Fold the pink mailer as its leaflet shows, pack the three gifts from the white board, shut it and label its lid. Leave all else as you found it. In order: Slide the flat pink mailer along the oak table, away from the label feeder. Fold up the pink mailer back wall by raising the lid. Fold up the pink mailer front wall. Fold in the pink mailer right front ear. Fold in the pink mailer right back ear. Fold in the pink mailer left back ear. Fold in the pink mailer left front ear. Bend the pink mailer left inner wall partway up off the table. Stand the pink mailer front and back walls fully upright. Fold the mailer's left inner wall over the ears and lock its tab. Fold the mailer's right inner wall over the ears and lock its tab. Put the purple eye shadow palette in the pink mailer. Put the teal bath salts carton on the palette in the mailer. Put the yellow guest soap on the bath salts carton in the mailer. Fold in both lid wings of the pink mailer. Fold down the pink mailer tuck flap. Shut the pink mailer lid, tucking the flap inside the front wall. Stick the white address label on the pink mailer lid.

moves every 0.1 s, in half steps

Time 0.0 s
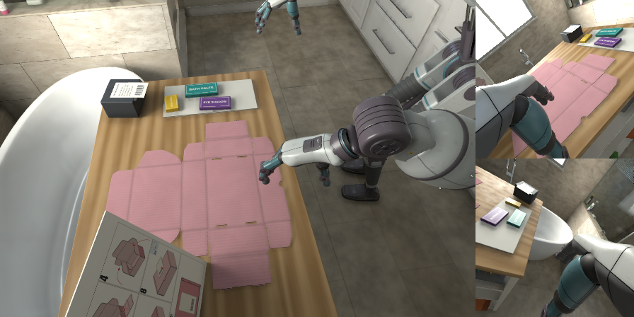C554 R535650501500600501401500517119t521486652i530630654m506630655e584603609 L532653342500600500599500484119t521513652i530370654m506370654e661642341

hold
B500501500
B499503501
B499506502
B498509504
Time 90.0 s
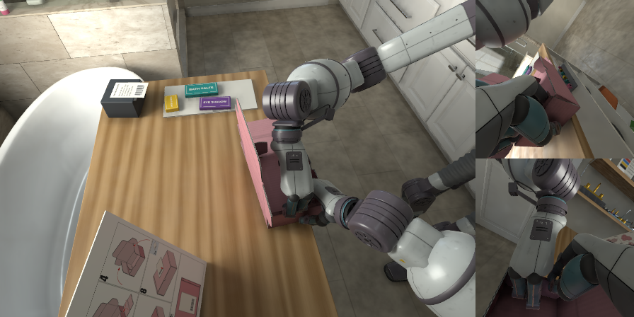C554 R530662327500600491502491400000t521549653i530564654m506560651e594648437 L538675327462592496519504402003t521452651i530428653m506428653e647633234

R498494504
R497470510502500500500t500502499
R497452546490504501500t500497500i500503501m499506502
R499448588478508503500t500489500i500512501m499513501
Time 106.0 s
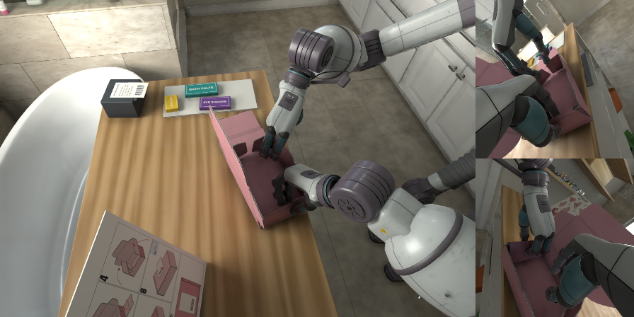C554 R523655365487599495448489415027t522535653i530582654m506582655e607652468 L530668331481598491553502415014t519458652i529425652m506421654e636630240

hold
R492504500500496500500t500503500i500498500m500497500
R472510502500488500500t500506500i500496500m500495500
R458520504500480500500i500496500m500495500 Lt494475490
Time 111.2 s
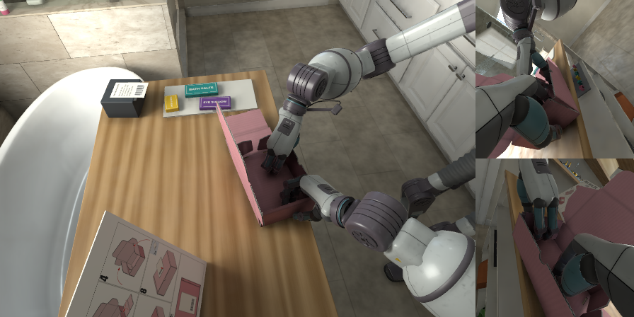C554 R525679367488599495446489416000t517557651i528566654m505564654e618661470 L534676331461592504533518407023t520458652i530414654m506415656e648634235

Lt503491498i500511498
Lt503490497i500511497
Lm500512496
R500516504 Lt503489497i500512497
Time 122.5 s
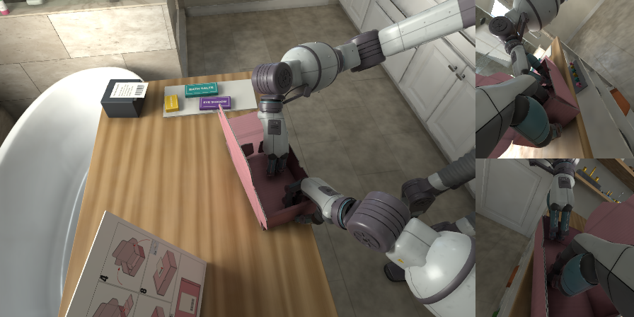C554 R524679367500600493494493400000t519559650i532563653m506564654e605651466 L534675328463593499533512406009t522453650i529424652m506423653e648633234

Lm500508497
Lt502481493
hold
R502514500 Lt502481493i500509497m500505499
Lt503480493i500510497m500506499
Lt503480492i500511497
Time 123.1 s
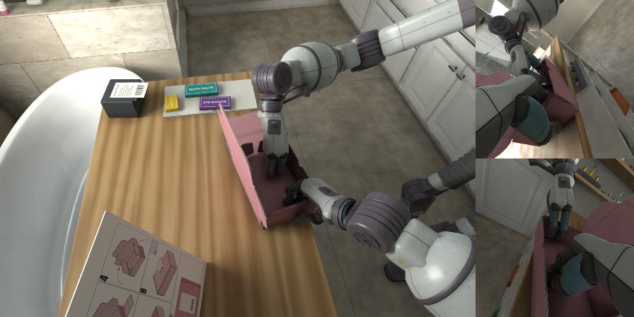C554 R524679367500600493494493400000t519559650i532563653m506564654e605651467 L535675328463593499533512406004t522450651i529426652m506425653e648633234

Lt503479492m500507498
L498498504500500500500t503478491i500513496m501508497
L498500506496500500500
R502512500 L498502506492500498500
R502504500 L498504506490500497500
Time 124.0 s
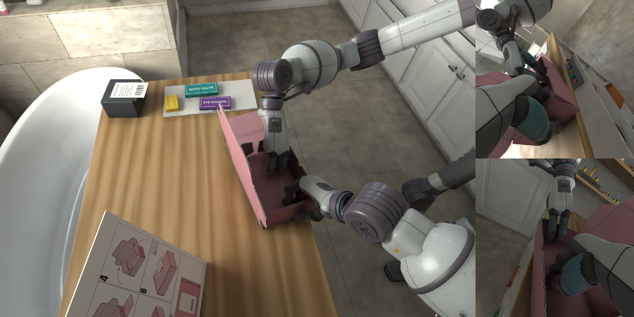C554 R524676367501600493494493400000t519559650i532563653m506565654e604650467 L534675329465593492533505406003t522450651i530427653m506426653e645632235

R495412488500494500500
R493396476500490500500
R496406460500488500500
R500440430500486500500t505520492i497486494m500491496
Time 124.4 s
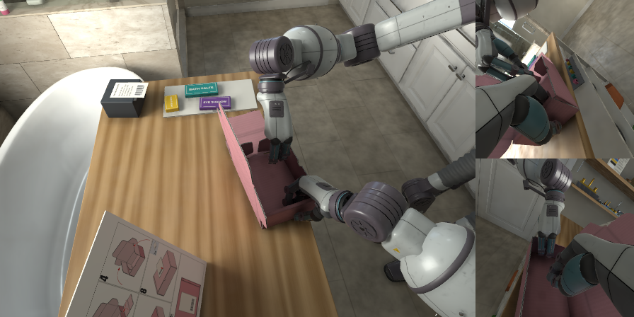C554 R524658363501600493500493400000t519559650i532563653m506565654e597643463 L534675329465593492533505406003t522450651i530427653m506426653e645632235

R499472408500486500500t503512494i498491496m500494497
R502500392500486500500t502505498i498496499m499496499
R500508390500488502500t501496500i499501500m499499500
R502516390500490502500t501494501i499503501m499500501
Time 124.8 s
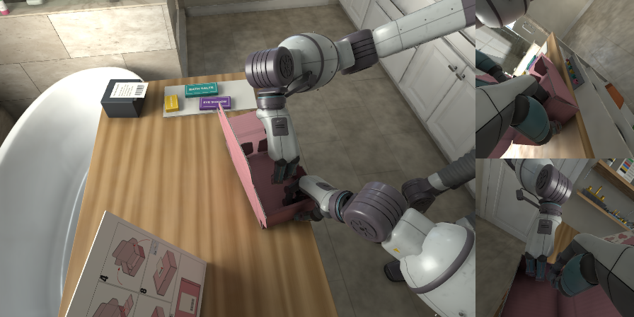C554 R524655343501600494510493401000t519558651i532565654m504564655e590640447 L534675329465593492533505406003t522450651i530427653m506426653e645632235

R504514398498492502500
R504510434t501496501i500502501
R501504474m500501500
hold
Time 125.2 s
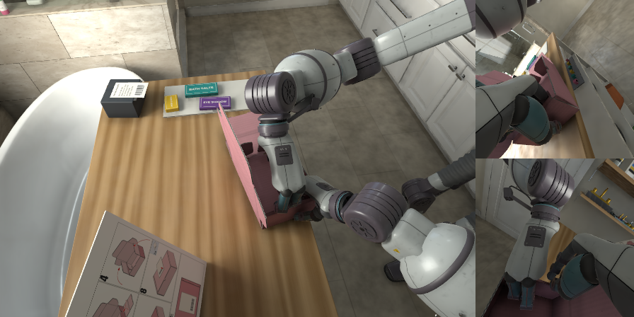C554 R524657329501600493513493401000t519553651i532567655m504565655e588639436 L534675329465593493533505406003t522450651i530427653m506426653e644632235

Rt501510496i500493497m501497498
R498502502500500500500t503521492i499485494m501492496
R496510500t504526489i498482492m502490495
R494520502t503517493i498488495m501493497
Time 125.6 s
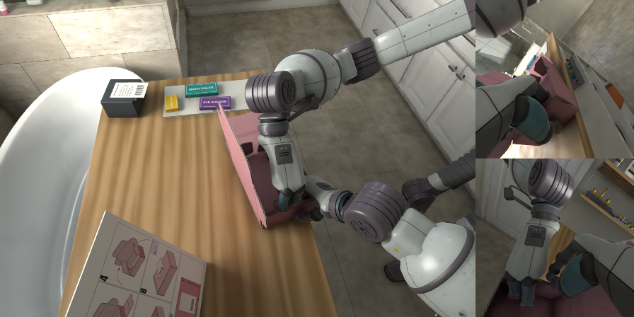C554 R524657329501600493513493401000t519559649i534563654m504563654e588639436 L534675329465593492533505406003t522450651i530427653m506426653e645632235

R496530504t502507497i497495498m501497499
R498532504t500499500i497501500m500499499
R498532502t500492502i498505502m500501501
R498536502m500499500
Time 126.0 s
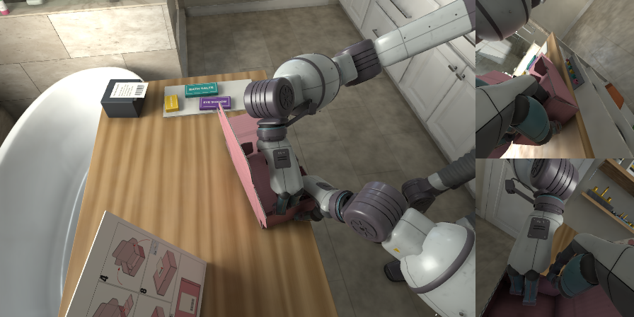C554 R524661329501600492513492401000t519558649i532564654m504564655e589641436 L534675329465593492533505406003t522450651i530427653m506426653e645632235

R496540502t500494501i500503501
R496540502t500495501i501504501
Rt500495501
Ri501505502m500501501
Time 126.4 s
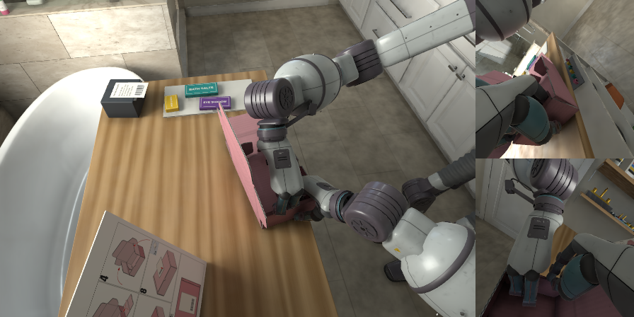C554 R524661329501600491513491401000t518556649i532563653m504562654e589641436 L534675329465593492533505406003t522450651i530427653m506426653e645632235

Rt500495501m499502501
R496540504
R496544504
R496548502i502506502
R496552502t500496501m499503502
R496554502
Rt500496501
R498554504
hold
Rt501496501
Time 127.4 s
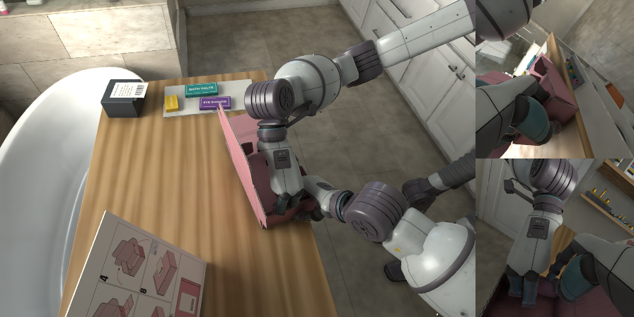C554 R524661328501600491513491401000t519554649i532562653m504561654e589641435 L534675329464593492533505406003t522450651i530426653m506426653e644632235

Ri502508503
L498506500498500498500t503478491i500513495m500507498
L498508502496500496500
R496554506t500496501 L498510502494500496500
Rm498505503 L498512502492500496500
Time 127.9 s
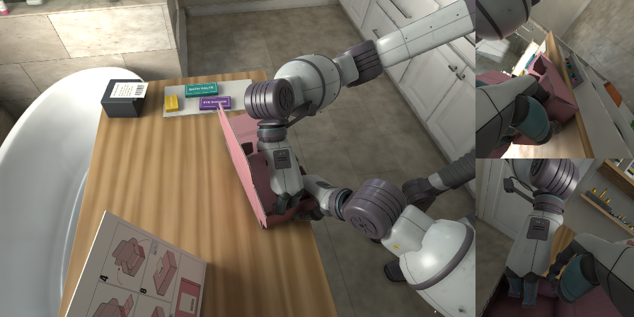C554 R524661328501600491513491401000t519552649i533562653m504561654e589641435 L534675329466593490534502406003t522450651i530426653m506426654e643632236

L498514502490500495500
R496554506 L498516502490502495500
Rm499504502 L498516502492502496500
Rt501503499i502505502m499505501
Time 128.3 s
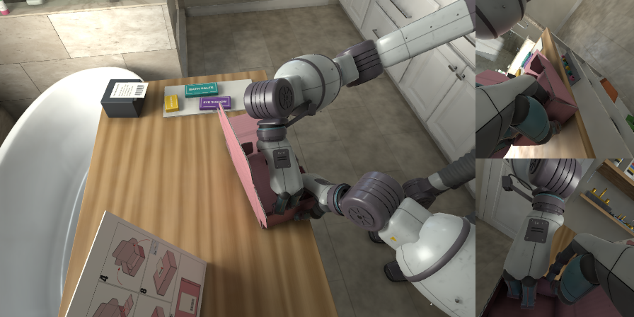C554 R524661329501600490513490401000t519550650i533563654m503561654e589641436 L534675329467593485533497406003t521450651i530426653m506426654e641631237

Rt501505499i501503501m500504501
Rt502507499i500501500m501503500
Rt502506499m501501500
Rt501499501i500504502m500503501
Rm500503502 L498512500
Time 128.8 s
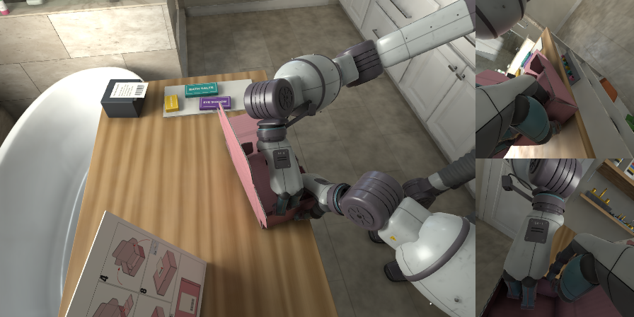C554 R524662329501600490513490401000t519553650i533563653m504563653e589641436 L534675329467593485533497406003t521450651i530426653m506426654e641631237

R498552504 L498508500
L498504500
R498552502 L498500500t502483493i500510496m500505498
Lt501494498i500504499m500502499
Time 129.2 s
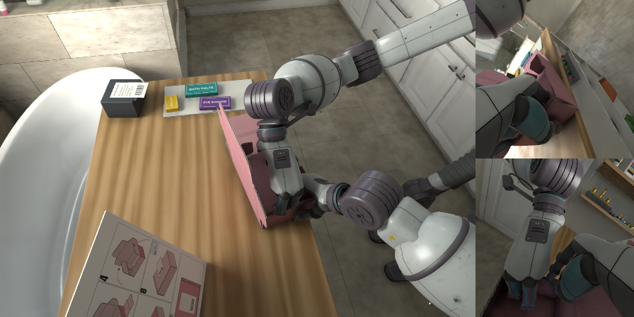C554 R524661329501600491513491401000t519552650i532563653m505563654e589641436 L534675329467593485533496406004t522450651i530426653m506426654e641631237

Rm500502502 Lt500501500i499500500m500500499
Ri500505502m500502501 Li500499500m500499500
Lt500501500
Rm500502501 Li501500500m500499500
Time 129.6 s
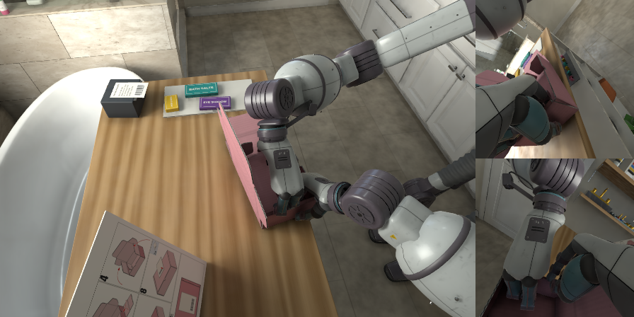C554 R524661329501600491513491401000t519551650i532563653m505562653e589641436 L535675329467593485533496406008t522452652i530424654m506424654e641631237

R496550502 Lt500501500
hold
Ri501505502 Li500500499
Rm500501501
Li499501499
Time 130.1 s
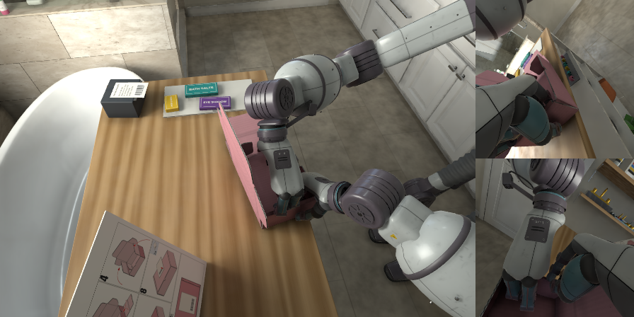C554 R524661329501600491513491401000t519551650i532563653m505562653e589641435 L535675329467593485533496406010t521453652i530423653m506423654e641631237

hold
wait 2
L492510498
L490512497i500502500
L490512497
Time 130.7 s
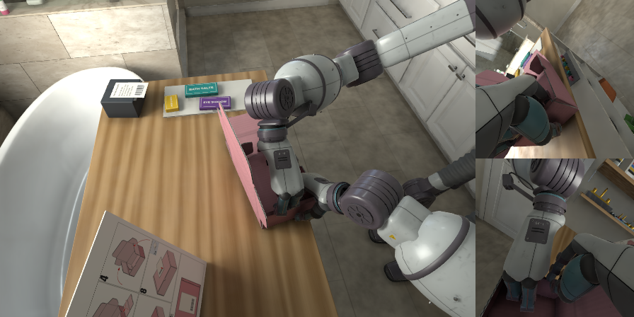C554 R524661328501600491513491401000t519551650i532563653m505562653e589641435 L534675329467593485533496406009t521453652i529423653m506423654e640631237

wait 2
Lm500501500
Lt500499499i501502499
Lt500506501i500496501m500502500
Lt500506502m500504501
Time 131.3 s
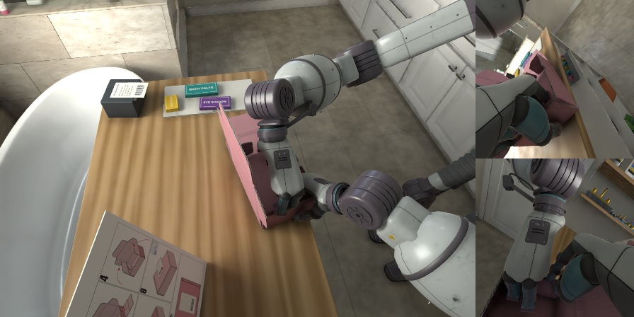C554 R524661329501600491513491401000t519551650i532563653m505562653e589641435 L534675329467593485533496406010t521454651i530424653m506424654e640631237

Lt500506502m500501501
Lt501493499i500504499m500502499
Lt502481494i500512497m500505497
Lt503471489i500518494m500509495
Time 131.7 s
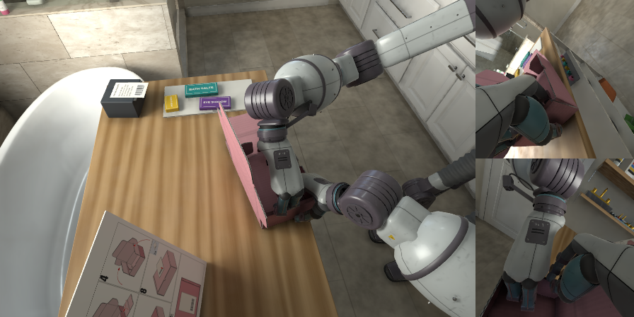C554 R524661329501600491513491401000t519551650i532563653m505562653e589641435 L534675329467593485533496406007t522452652i530424653m506425654e640631237

Lt502478490
Ri501506502 Lt502478491i500514495m501510496
hold
hold
R496550504m500501501 Li499514495
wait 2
R496530504 L494508498
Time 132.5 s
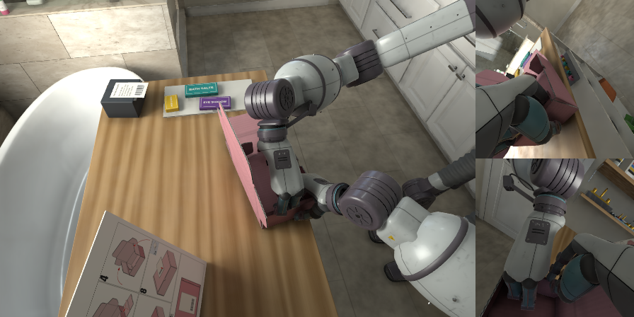C554 R524661329501600491513491401000t519551650i532563653m505562654e589641436 L534676329467593485533496406003t522450651i530426653m506427654e640631237

R496510504 L494510498
R496490502 L494510498
R498470506 L494512498
R496458532498504496500t500510496i499493497m501497498
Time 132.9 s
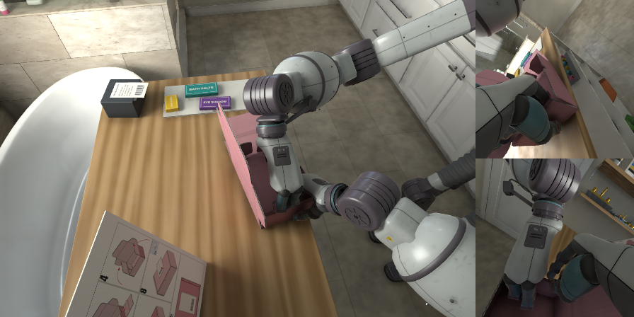C554 R524657330501600493513493401000t520551650i533568655m505563654e588640436 L533676329467593485533496406003t522450651i530427653m506427654e640631237

R492466564495510490500t502520492i498485494m501493496
R488484573491516481500t502525489i498482492m501491495 L500512500
R488490565487520475500t501516493i498489495m501494497
R489496555485522473500t500508497i497496498m500496498
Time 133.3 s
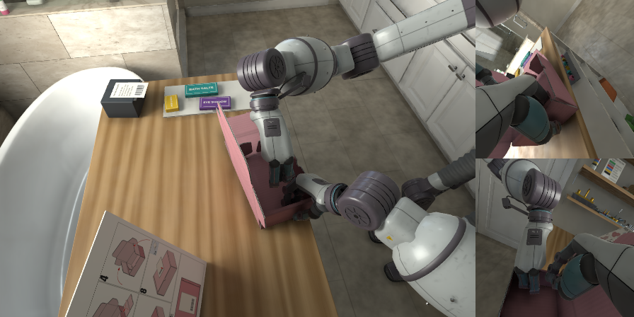C554 R522652343512598485500485401000t520559648i535561653m506563654e590641444 L533676329467593485533496406003t522451651i530427653m506427654e640631237

R487498555485524473500t499498500i496503501m500499499
R485500555485524473500t499492502i498505502m500501500
R485502555487524473500t499492502i500504502m500501501
R485504555487524473500
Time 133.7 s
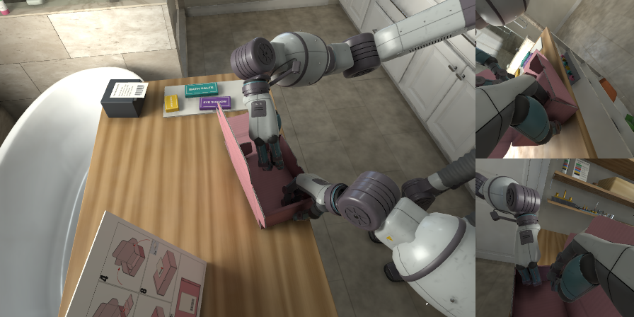C554 R520651353526593472480477405000t519553649i532567655m505564655e594645451 L533676329467593485533496406003t522451651i530427653m506427654e640631237

R485506555485524473500t499495501
R485506555485524473500t500502499i499496499m500498499
R485508557485524473500t502515495i498489495m501494497
R485506555485524473500t504526490i498482492m501491495
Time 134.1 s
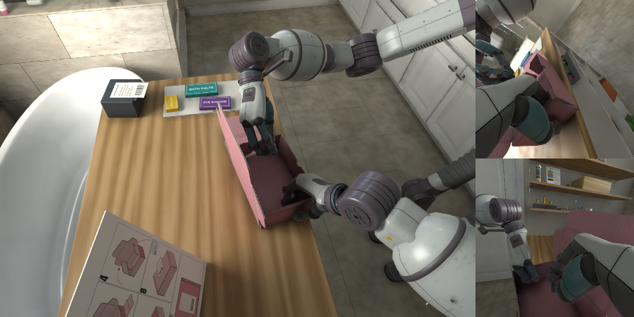C554 R518651364536583458460473413000t519554649i532563654m505563654e600649457 L533676329467593485533496406003t522451651i530427653m506427654e640631237

R485508555485524473500t503522491i499486493
R485506555485524473500t502513495i498492497m501495497
R487508555485524473500t501502499i497500500m501497499
R487510555487524475500t500495502i497505502m501500500
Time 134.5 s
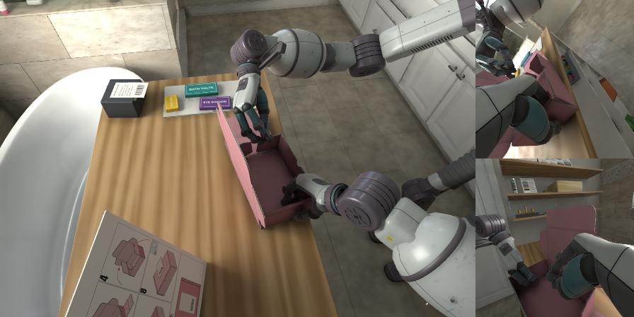C554 R515651374542571443440474424000t519559648i533563654m505564655e606653463 L533676329467593485533496406003t522451651i530427653m506427654e640631237

R485512555487524475500t500492502i499505501m500501500
R485516553485524473500t500493502i500504501
R485520551485524473500i500503501m499500500e533518526
R485528549485524473500t499495501i500501501
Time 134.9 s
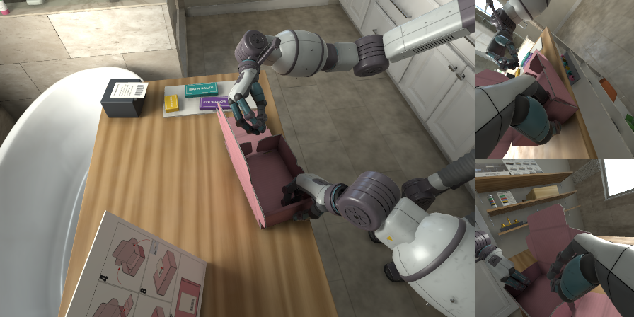C554 R513654384543557430425480437000t519552650i532567655m505565655e612657468 L533676329467593485533496406003t522451651i530427653m506427654e640631237

R483532549485524475500i499499500
R486538543485524473500t501509497i499492497m501496498
R486540539485524473500t503521492i498485493m501492496
R486546531485524473500t504526489i498483492m501491495
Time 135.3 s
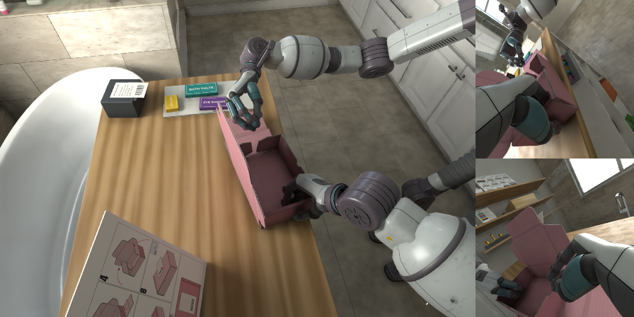C554 R510660393539541418412490453000t519556649i532563653m504563654e619661471 L533676329467593485533496406003t522451651i530427653m506427654e640631237

R487554521487524475500t502517493i499489495m501494496
R490560499489520479500t502508497i498495498m501497498
R493560482491516483500t501500500i498500500m501499500
R497544480495510490500t500493502i498505502m501501501
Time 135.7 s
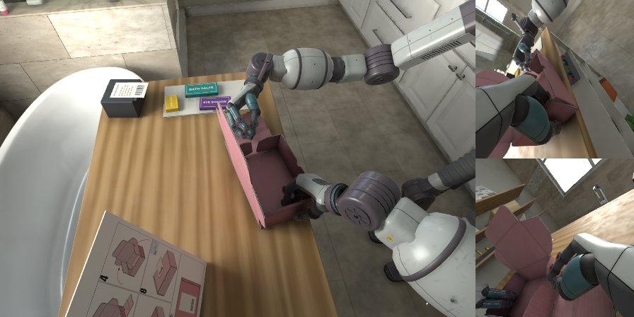C554 R508671392533530410406499465000t518557648i532564654m504564654e625666468 L533676329467593485533496406003t522451651i530427653m506427654e640631237

Rm500501501
Rt500494502i500503501
hold
Rt499498501
Rt500497502i500504501
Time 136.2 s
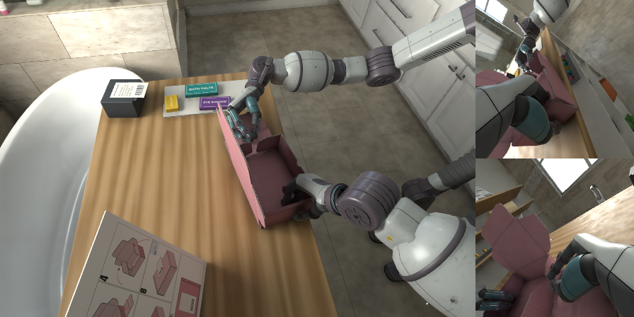C554 R508671391532530410406500466000t519551650i532567655m504565655e626668467 L533676329467593485533496406003t522451651i530427653m506427654e640631237

Rt501480505i500529503m500516503
Rt500447503i502564495m499550501
Rt500424490i501580481m499583488
Rt501425477i498563475m502575478
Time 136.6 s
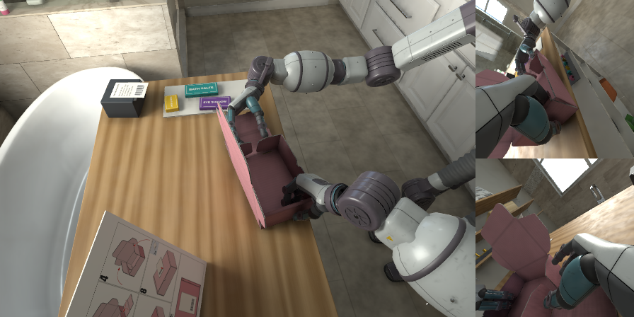C554 R508671391532530410406500466091t519506655i533624653m503610657e626668467 L533676329467593485533496406003t522451651i530427653m506427654e640631237

Rt501450476i497533481
Rt501475483i497510492 Lt504478491
Rt501487489i499506495m501507493
Rm500505494
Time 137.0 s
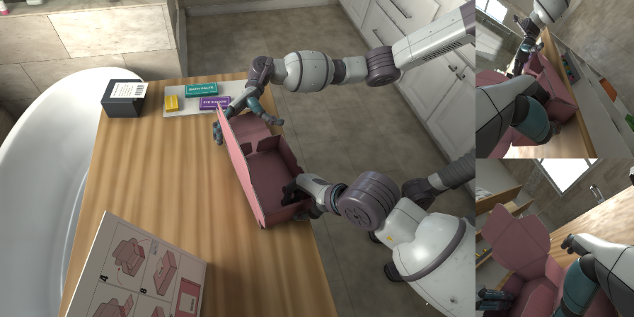C554 R508671391532530410406500466119t520456631i530657634m506657636e626667467 L533676329467593485533496406003t522451651i530427653m506427654e640631237

Ri500503497
R503504490t501504503i500496503m500498502
R507506474t500503502i499495503m500498502
R512510463t500508506i499492505m500495503
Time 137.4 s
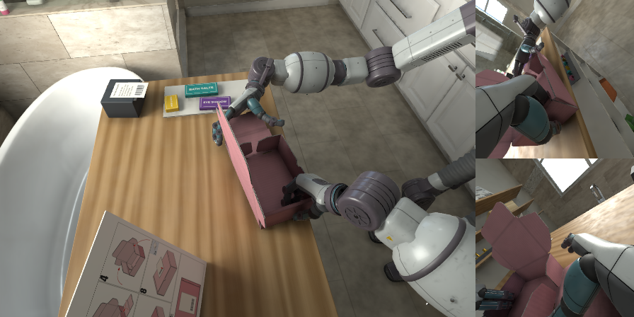C554 R508672389532530410406500466119t521457632i530657634m506658634e626668467 L533676329467593485533496406003t522451651i530427653m506427654e640631237

R514510459t500502501i500499501m500499502
R514508459t500503502i500498502m500498501
R514508459t500499499i500502499m500500501
R510508466
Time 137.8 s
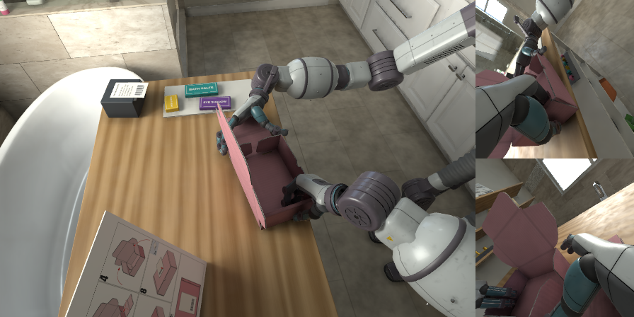C554 R511673382532530410406500466119t521460634i530654636m506656635e628670464 L534676329467593485533496406003t522451651i530427653m506427654e640631237

R507508476498500498500t500502503i500498502m500497503
R500504494t500506507i501500500m500493506
Rt500510508m500490508
Rt500510507i500498501m500495504
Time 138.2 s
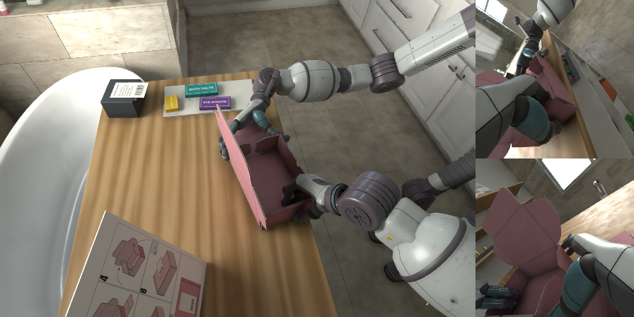C554 R512674379532529410406500467119t521465639i530656634m506652640e629671463 L534676329467593485533496406003t522451651i530427653m506427654e641631237

Rt501504502i500495503m500500498 L500512500
Rt500498497
Rm500500498
Rt500498499i500496503
L500514500498500498500
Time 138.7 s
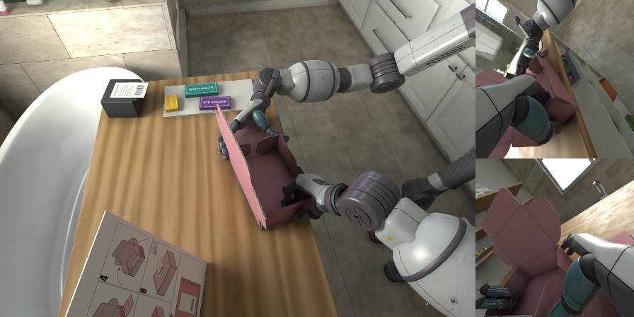C554 R512674379532529410406500467119t521467639i530655635m506652638e629671463 L534676329467593485533496406003t522451651i530427653m506427654e641631237

Rt500500501 L498516500496500498500
L498518500494500496500
L496520500492500496500
L496522500492500496500e488496507
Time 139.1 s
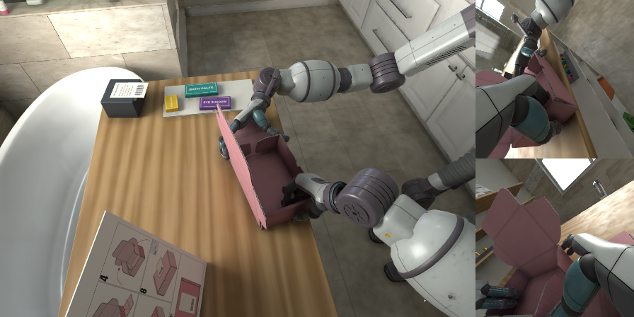C554 R512674379532529410406500467119t521467640i530655635m506652638e629671463 L533676329469593482533493406003t522451651i530427653m506428653e639631238

Lt502477490m500508497
hold
hold
hold
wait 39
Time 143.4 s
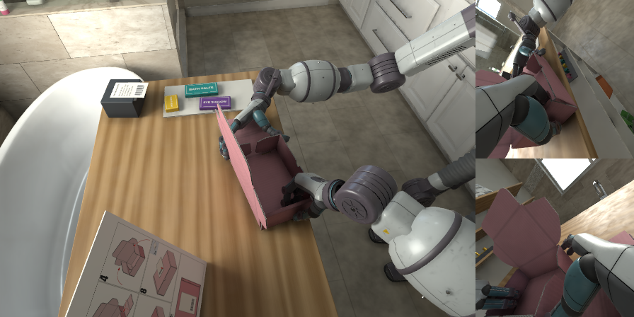C554 R512674379531529410406500467119t521467640i530655635m506652638e629671463 L533676329469593481533491406003t522451651i529427653m506428653e638630238

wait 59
Rt500499499i500496502
Rt500496496i500499500m500503498
Rt500494495i500501499m500505497
Rt500493494i500501499m500505497
Ri501501499m500503498
Rt500497497
